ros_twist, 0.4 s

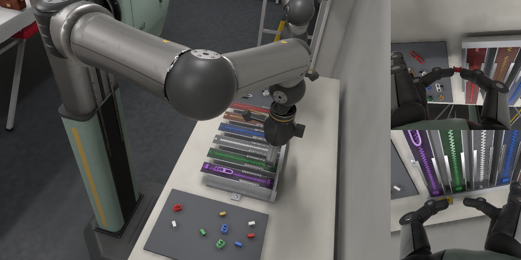R 513 -105 102, 2 8 -100, 8 99 9, 25, tips 0 -22 129, 23 98 133, 0 20 131, -23 98 133. L 495 188 75, 0 7 -100, -13 -99 -7, 10, tips 0 17 129, 23 -96 135, 0 -11 131, -23 -91 138. Base. Camera 511 -760 761, -23 70 -67, 95 31 0

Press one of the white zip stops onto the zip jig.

right_twist: {linear: {x: -0.022, y: -0.211, z: 0.074}, angular: {x: -0.05, y: 0.02, z: -1.18}}
right_gripper: {position: 0.026}
right_thumb: {thumb_x: 0.000, thumb_y: 0.000, thumb_z: 0.000}
right_index: {index_x: 0.000, index_y: 0.004, index_z: -0.002}
right_middle: {middle_x: 0.000, middle_y: 0.000, middle_z: 0.000}
right_ring: {ring_x: 0.000, ring_y: 0.005, ring_z: -0.004}
left_twist: {linear: {x: 0.043, y: -0.088, z: -0.029}, angular: {x: 0.04, y: -0.01, z: 0.28}}
left_gripper: {position: 0.000}
left_thumb: {thumb_x: 0.000, thumb_y: 0.000, thumb_z: 0.000}
left_index: {index_x: 0.000, index_y: 0.000, index_z: 0.000}
left_middle: {middle_x: 0.000, middle_y: 0.000, middle_z: 0.000}
left_ring: {ring_x: 0.000, ring_y: 0.000, ring_z: 0.000}
cmd_vel: {linear: {x: 0.000, y: 0.000}, angular: {z: 0.000}}
